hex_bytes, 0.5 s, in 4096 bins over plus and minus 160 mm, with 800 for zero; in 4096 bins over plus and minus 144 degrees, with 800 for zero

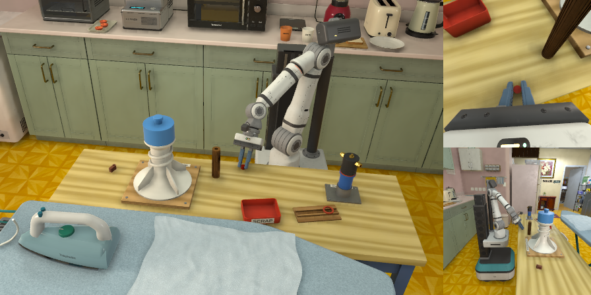R 108 1009 1349, -22 80 -56, -93 0 36, 17. Base. Camera 1028, 1 57 82, 100 -2 0

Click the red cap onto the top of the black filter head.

8F682F754800800800EBE800800800
